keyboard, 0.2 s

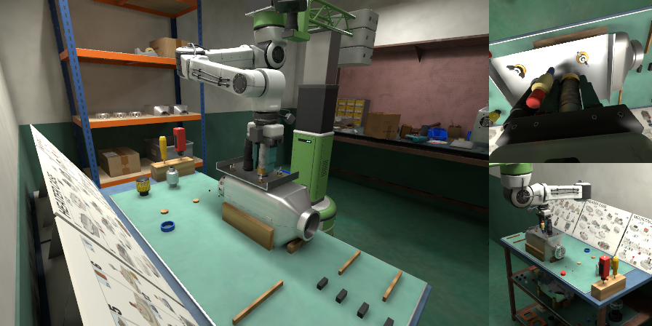R 59 212 641, 0 100 0, 68 0 -74, 36. Base. Camera 407, 1 30 95, 100 -2 0

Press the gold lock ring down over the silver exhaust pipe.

> f6 w1 x10
